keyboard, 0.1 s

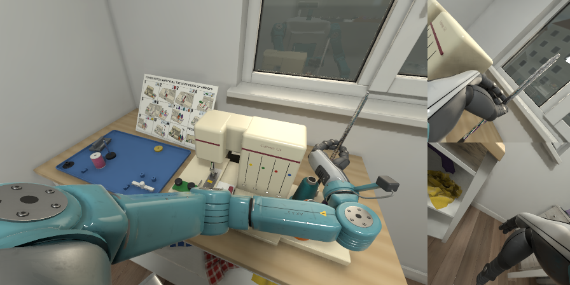R 441 663 -140, 0 100 0, 68 0 74, 96, tips 15 -12 123, 21 106 124, 4 106 125. L 335 307 386, 74 -2 68, 68 4 -74, 5, tips 15 -35 124, 24 -56 125, 6 -55 125. Base. Head 43 37. Camera 1341, 0 60 80, 100 0 0

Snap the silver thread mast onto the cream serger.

L> f5 j1 x5
